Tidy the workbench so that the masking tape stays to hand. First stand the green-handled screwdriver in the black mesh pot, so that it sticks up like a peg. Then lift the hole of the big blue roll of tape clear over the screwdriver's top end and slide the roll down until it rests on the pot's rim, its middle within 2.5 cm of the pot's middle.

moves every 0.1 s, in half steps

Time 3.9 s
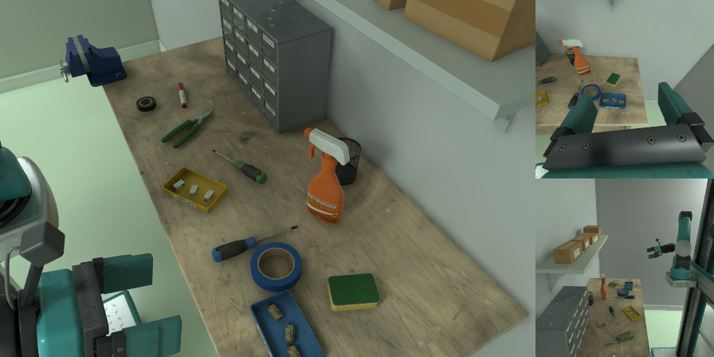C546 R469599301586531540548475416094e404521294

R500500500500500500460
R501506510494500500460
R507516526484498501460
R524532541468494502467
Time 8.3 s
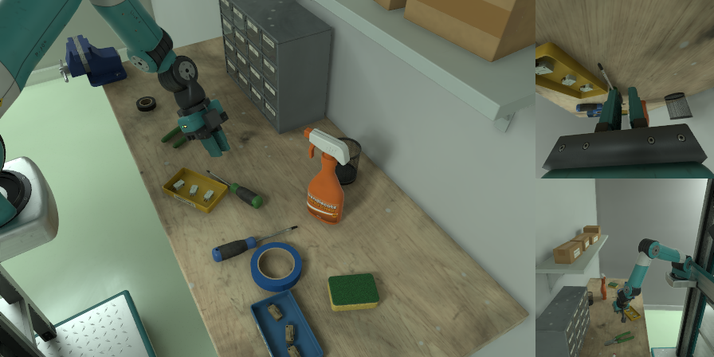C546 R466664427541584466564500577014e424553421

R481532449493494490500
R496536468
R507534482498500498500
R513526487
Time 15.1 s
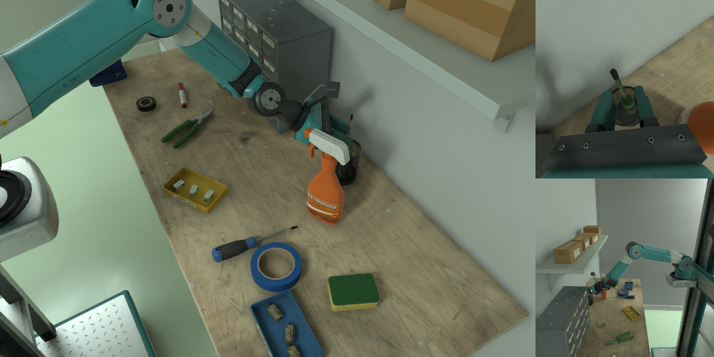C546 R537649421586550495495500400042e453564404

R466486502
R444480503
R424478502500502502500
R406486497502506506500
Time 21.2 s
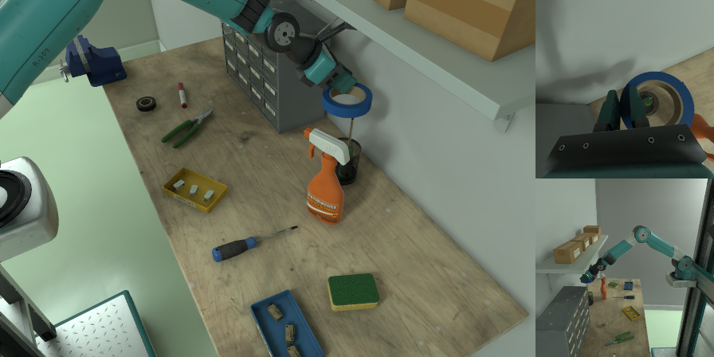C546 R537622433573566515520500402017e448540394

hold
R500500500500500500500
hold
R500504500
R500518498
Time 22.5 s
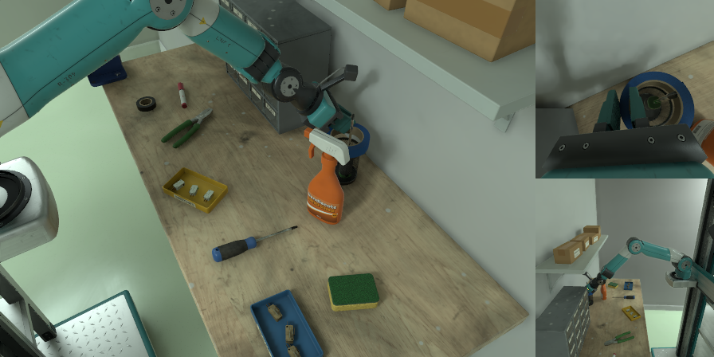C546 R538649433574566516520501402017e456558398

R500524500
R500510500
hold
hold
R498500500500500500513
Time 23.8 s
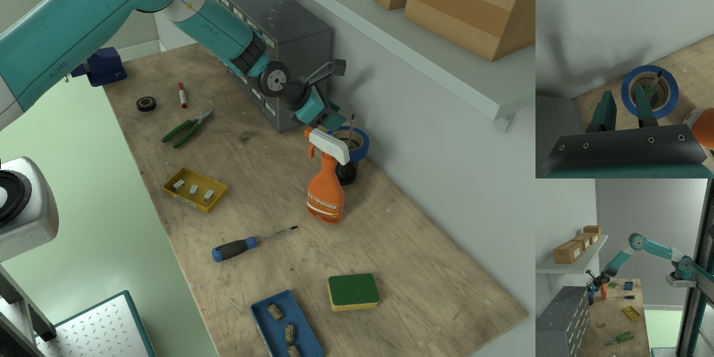C546 R530642431574566516520501402030e453551398

R425446484
R435458487500500500540
R456472492500500500540
R476486495500502502540
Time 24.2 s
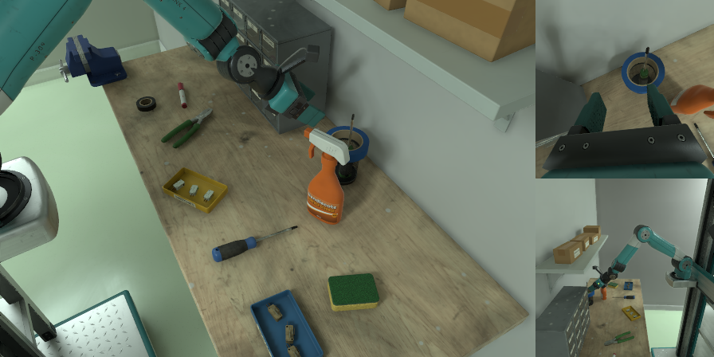C546 R518634429574566516520501402075e444539397

R490492497500502502530
R498500500500500500500
hold
R500500500
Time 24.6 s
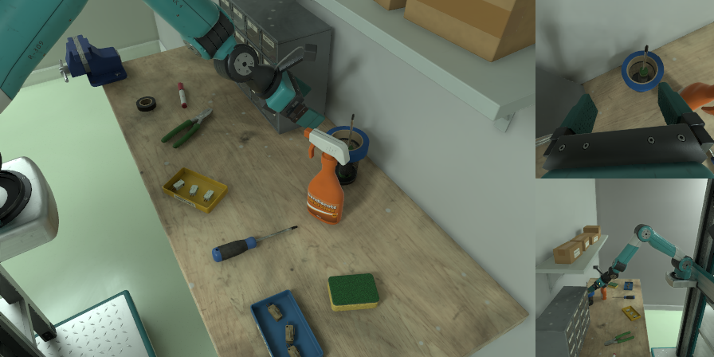C546 R518633429574566516519502402094e443538397

hold
hold
hold
hold
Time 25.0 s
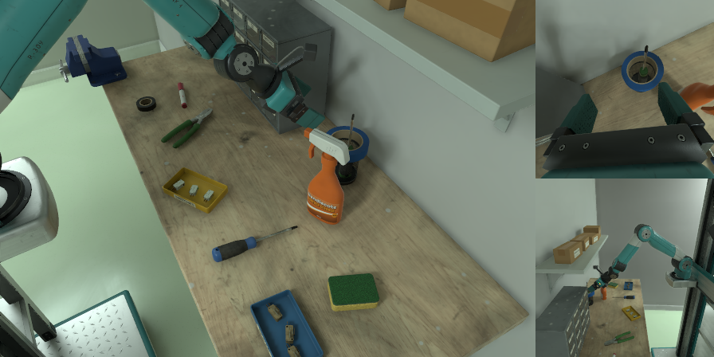C546 R518633429574566516519502402094e443538397

hold
hold
hold
hold
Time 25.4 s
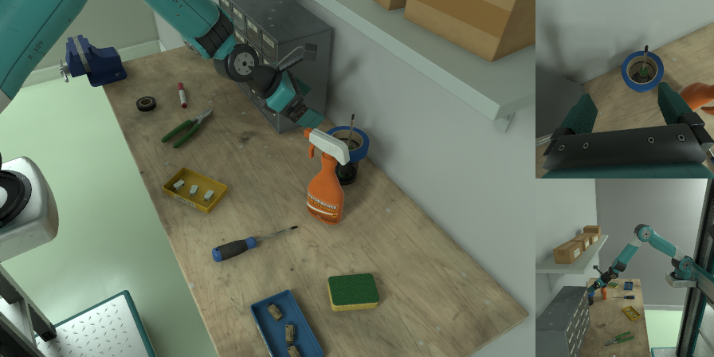C546 R518633429574566516519502402094e443538397

done
